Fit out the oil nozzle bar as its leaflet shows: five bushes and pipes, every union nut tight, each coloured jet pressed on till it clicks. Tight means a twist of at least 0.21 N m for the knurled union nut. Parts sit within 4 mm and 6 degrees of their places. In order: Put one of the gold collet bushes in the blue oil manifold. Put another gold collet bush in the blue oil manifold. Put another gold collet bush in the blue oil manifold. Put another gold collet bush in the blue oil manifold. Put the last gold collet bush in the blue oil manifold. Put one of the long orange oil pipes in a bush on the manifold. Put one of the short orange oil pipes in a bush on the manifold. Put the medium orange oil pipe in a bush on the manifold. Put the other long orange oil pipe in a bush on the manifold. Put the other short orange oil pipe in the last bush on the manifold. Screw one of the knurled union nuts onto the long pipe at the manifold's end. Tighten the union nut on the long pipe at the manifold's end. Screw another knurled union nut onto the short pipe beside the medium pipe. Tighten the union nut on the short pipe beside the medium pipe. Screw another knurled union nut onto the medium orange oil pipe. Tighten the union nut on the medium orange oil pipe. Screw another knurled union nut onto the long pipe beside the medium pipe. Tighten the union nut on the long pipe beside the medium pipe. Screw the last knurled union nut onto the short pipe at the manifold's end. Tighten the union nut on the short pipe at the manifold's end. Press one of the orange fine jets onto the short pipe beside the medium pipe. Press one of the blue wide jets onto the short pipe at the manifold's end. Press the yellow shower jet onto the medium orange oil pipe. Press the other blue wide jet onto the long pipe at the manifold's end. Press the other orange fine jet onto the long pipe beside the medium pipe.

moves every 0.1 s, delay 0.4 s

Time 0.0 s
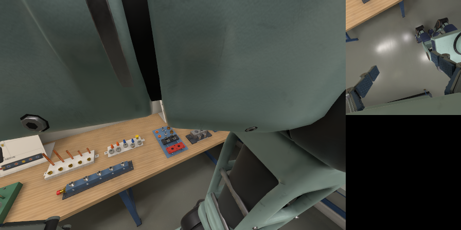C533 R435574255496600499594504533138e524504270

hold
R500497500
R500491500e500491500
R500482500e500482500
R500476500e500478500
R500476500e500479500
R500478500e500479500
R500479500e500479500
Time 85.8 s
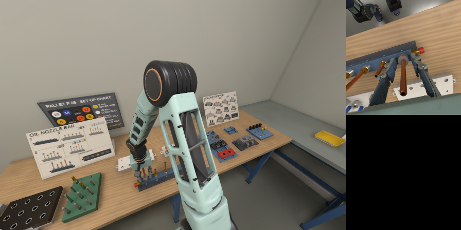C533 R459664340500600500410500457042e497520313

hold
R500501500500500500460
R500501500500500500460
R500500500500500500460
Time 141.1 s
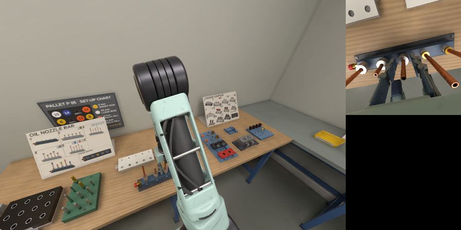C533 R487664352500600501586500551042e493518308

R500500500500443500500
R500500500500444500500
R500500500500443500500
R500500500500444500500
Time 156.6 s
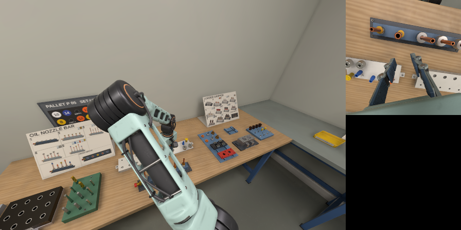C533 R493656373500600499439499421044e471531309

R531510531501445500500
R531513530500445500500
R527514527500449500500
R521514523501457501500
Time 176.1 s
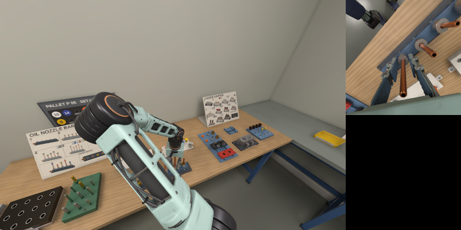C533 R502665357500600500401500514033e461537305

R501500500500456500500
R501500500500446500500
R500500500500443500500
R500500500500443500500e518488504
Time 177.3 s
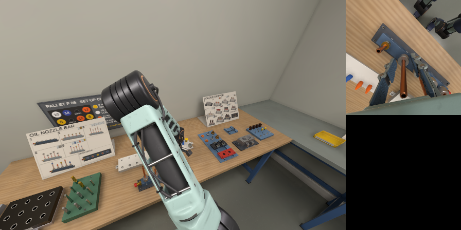C533 R502665357500600500490500400042e478526309

R500500500500444500500
R500500500500445500500
R500499500500444500500
R500500500500444500500
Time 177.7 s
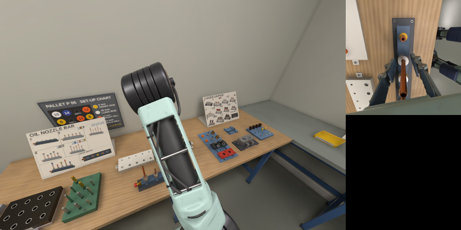C533 R502665357500600500568500426042e488522311

R500500500500443500500e515498503
R500500500500444500500
R500500500500445500500
R500500500500445500500
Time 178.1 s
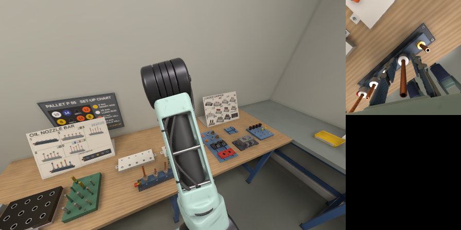C533 R502665357500600500599500512042e499519313

R500500500500444500500
R500500500500444500500
R500500500500444500500
R500500500500444500500
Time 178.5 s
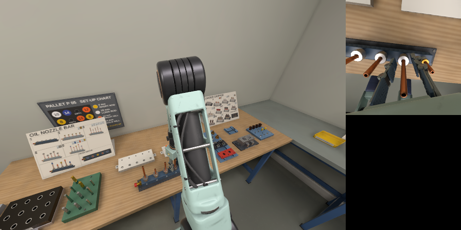C533 R502665357500600500565500576042e504518314

R500500500500444500500
R500500500500445500500
R500500500500444500500
R500500500500444500500e514501503
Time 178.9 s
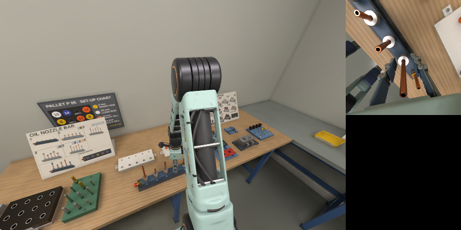C533 R502665357500600500487500599042e511518315

R500500500500444500500
R500500499500444500500
R501500499500449500500e523505504
R500500500500468500500
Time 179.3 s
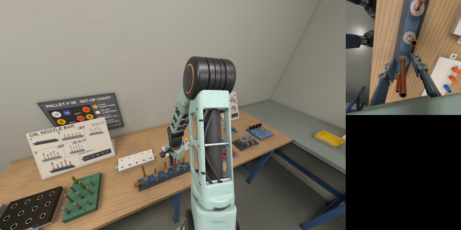C533 R502665357500600500417500556042e519519316

R500500501500489500500
hold
hold
R500500500500501501460
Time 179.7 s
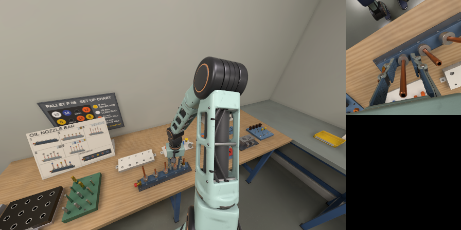C533 R502665357500600500403500477042e527520318

R500500500500500501460
R500500499500500500460
hold
hold
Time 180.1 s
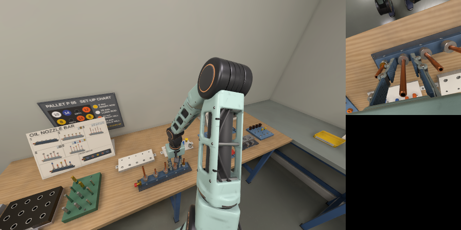C533 R502665357500600500406500467042e528520318

hold
R500500500500504500500
R500500500500525500500
R500500499499547500500
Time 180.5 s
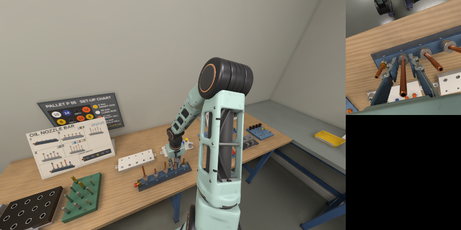C533 R502665357499600501405499467031e528520318

R500500499499557500500
R500500499500559500500
R500500499500559500500
R500500499500560500500
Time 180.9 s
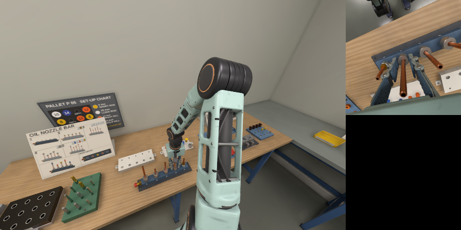C533 R502665357499600501401499483030e527520318

R500500499500559500500
R500500500500559500500
R500500500500560500500
R500500500499560500500
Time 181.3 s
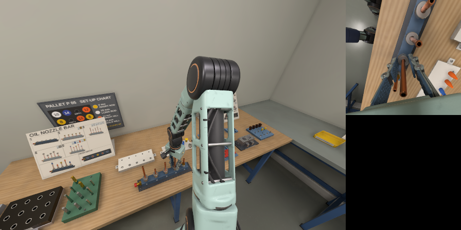C533 R502665357499600500423499564030e520519316

R500500500499560500500
R500500500500559500500
R500500500500559500500e478502496
R500500500500559500500
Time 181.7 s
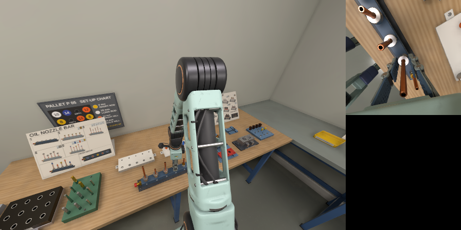C533 R502665357499600501502499600030e512518315

R500500500499560500500
R500500500499559500500
R500500500500559500500
R500500500500558500500
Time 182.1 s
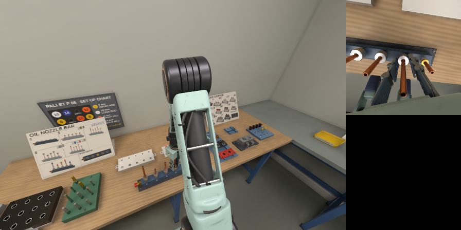C533 R502665357500600501579500561030e504518313

R500500500500560500500
R500500500500559500500
R500500500500559499500
R500500500500560499500e474509495
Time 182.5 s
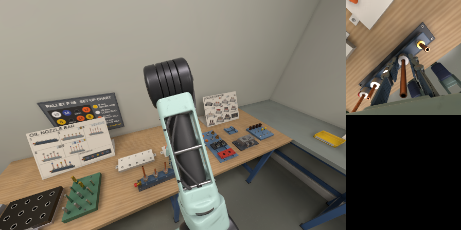C533 R502665357500600500597500477030e496520312

R501500500500560500500
R501500500500559500500
R500500500500559499500
R500500500499559499500
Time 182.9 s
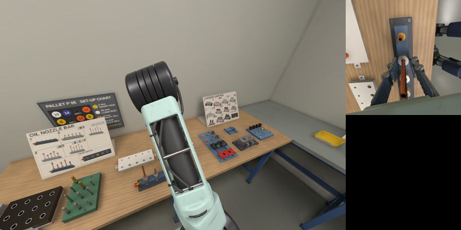C533 R502665357499600500544500410030e487522311

R501500499500559500500e474516495
R501500499500559500500
R501501499500561500500
R500501500500556499500
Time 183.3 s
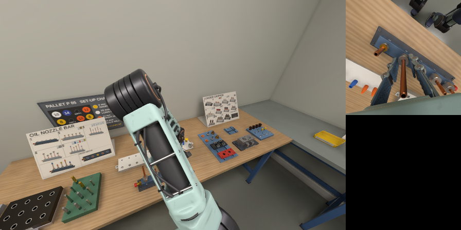C533 R502665357500600500457500410030e477526309

R500501500499535499500
R500501500499513500500
hold
hold
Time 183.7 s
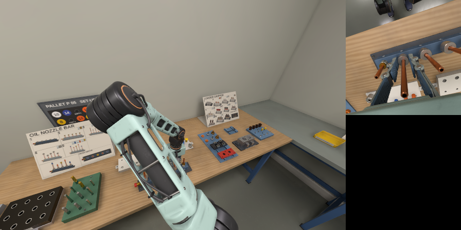C533 R502665357499600500403499476031e467532307

R500501500500500500513
hold
hold
R501500500
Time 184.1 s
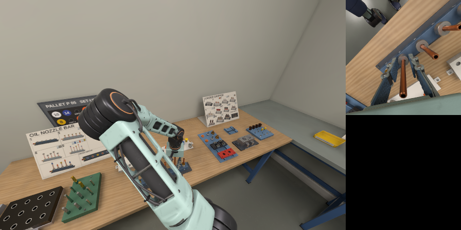C533 R502665357500600500400500508031e464535306

R501498502
R501492510
R501485520500497500500
R502480526500480500500
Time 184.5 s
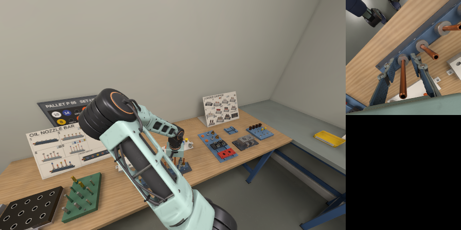C533 R502665357500600500400500508044e464535306

R503479528500461500500
R505480530500449500500
R507483531500444500500e523492514
R510485531500443500500e524494516
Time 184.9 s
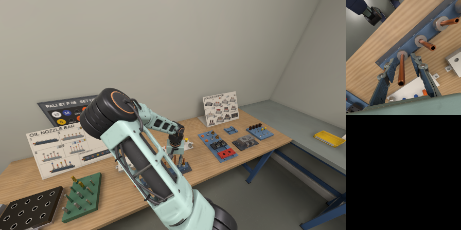C533 R503662362500600500400500506044e464535307

R512487531500442500500e526495518
R514491531501442500500e527497520
R516495531501442501500e528500521
R519499529500442500500
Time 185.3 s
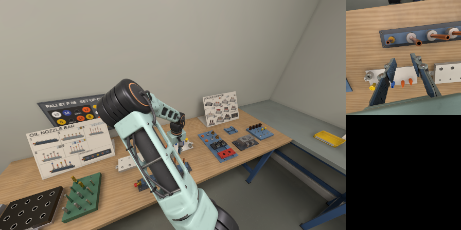C533 R505654374500600500420500440044e473531312

R522503528500442500500
R523507526501441500500
R524511524501441501500
R524514521501442501500
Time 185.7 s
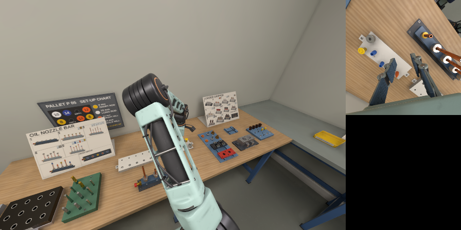C533 R510649388500600500494500400044e484530320

R524517520501443500500
R524519518501442500500
R522521517501442500500
R518522514501446500500
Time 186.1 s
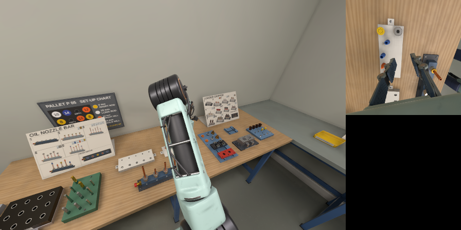C533 R521653400499600500580500440044e501535332

R513521512501454500500e519516513
R507513507501473500500
hold
R500499500500499500500
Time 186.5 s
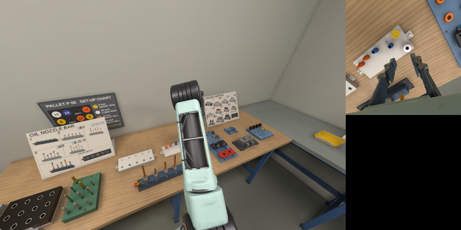C533 R530660407499600500599501511044e512539338

hold
hold
R500508500
R500515500
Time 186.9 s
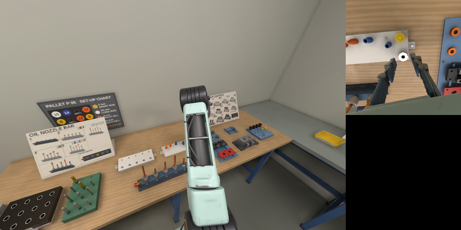C533 R534666411499600500585501552044e517544342

R500518500
R500515500
R500512500
R500509500
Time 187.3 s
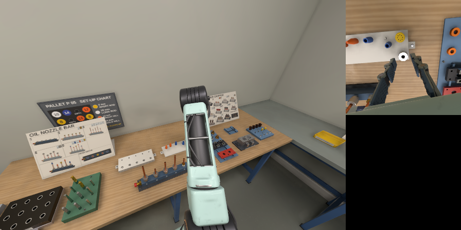C533 R534668411499600500585501553044e517546343

hold
hold
hold
R500500500500500500460
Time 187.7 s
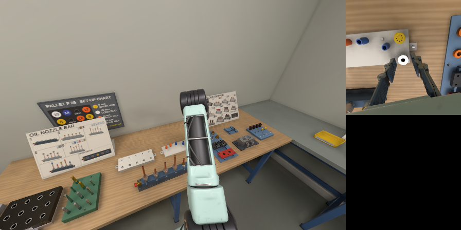C533 R534674411499600500585501552044e518548345

R500500500500500500460
R500500500500500500460
R500500500500500500464
hold
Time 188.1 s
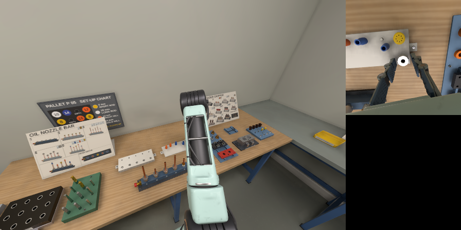C533 R534675411499600500585501552044e518549345

hold
R500495500
R499486500
R498478498501494500500
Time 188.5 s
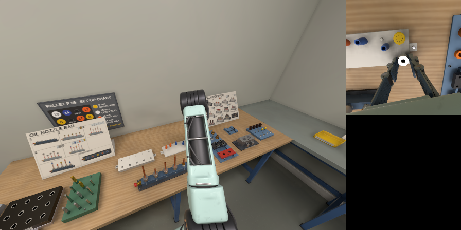C533 R534675411499600500585501552031e518549345

R497472494500483500500
R493471486499470500500
R488471477500458500500
R485474470500451500500
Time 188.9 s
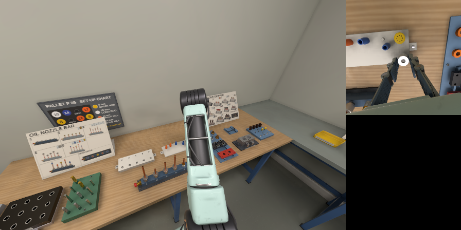C533 R534671411499600500585501553030e518547344

R483476465499449500500
R482480464499450500500
R482482462499449500500
R483484461499449500500
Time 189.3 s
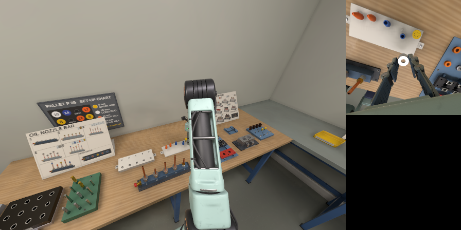C533 R530659403499600501547499588030e520536336

R484487460499449500500
R485489459499449500500
R488492458499450500500
R492497463499456500500
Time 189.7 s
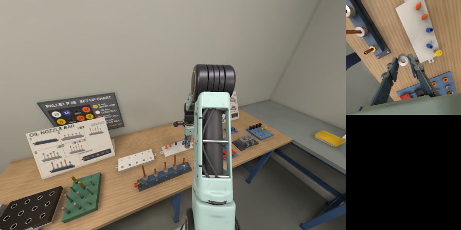C533 R522650387500600501473499596030e523523322

R497503471499465500500
R500505483499478501500
R501503494500491501500
R501500499500498500500
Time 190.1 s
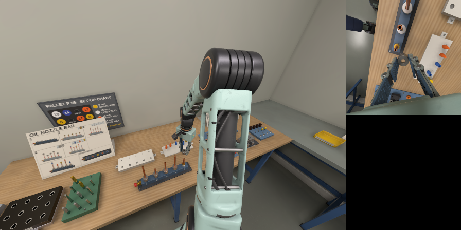C533 R516646369500600501414500552030e525514309

hold
hold
R500507500
R500513500
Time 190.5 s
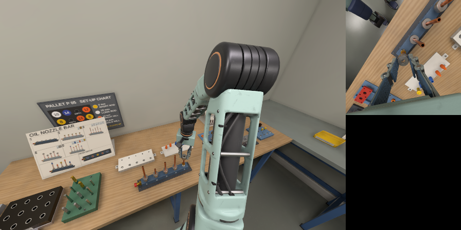C533 R516647363499600501404499527030e527512304

R500514500
R500511500e497503509
R500508500
R499508500500499500500
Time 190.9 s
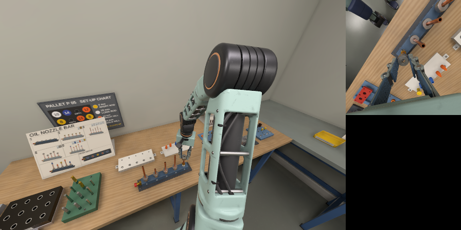C533 R516649363500600500404500527030e527513305

R500513500500494500500
R500519500500488500500
R500520500500485500500
R500516500500484500500e512509512
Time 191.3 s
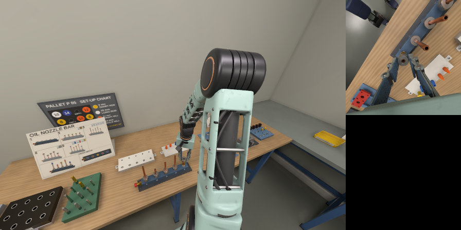C533 R516654363500600500404500526030e526515310

R501511500501485500500e516508508
R501507500501486500500e515506505
R500505500500491500500e510505504
R500504500e506504504
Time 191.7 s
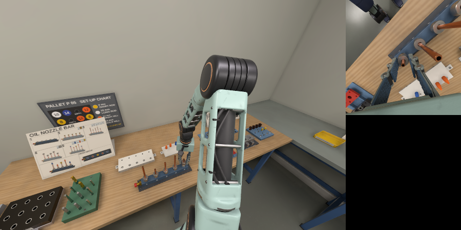C533 R516661363500600500400500509030e528518315

R500503500
hold
hold
R500503499500525500500
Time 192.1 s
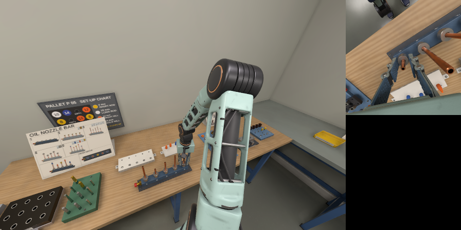C533 R516664363500600500400500492030e533521318

R500502499500550501500
R500502499500560500500
R500502499499560500500
R500502499499560500500
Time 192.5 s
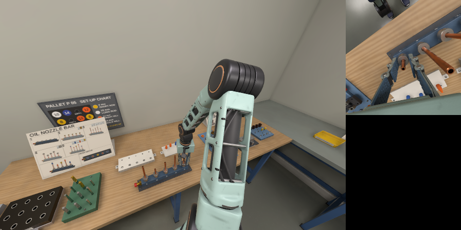C533 R516664364500600501400500506030e533521318

R500502499500560500500
R500502499500561500500
R500502499499560500500e477500501
R500502499499561500500
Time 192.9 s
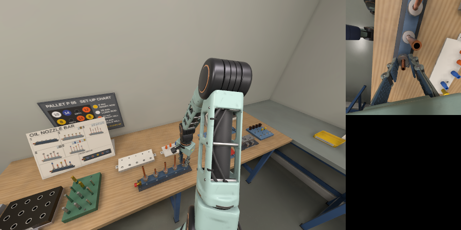C533 R516664363499600500432499574030e527520318

R499502500500561500500
R499502500500561500500
R499502500499561500500
R500501500499560500500
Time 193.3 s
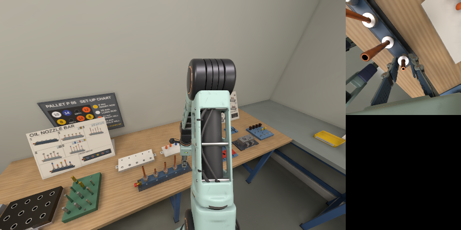C533 R516664363499600501514500599030e519519317

R500501500500560500500
R500501500500561500500
R500501500500561500500
R500501500500561500500
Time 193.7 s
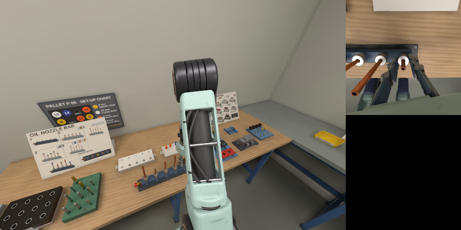C533 R516664363500600500586500550030e511520317

R500501500500560500500e476507500
R500501500500560500500
R500501500500561500500
R500501500500561500500
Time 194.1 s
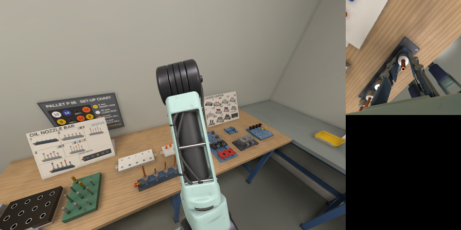C533 R516665363500600500594500465030e503521317

R500501500500560500500
R500501500500561500500
R500501500500560500500e472514499
R500501500500561500500
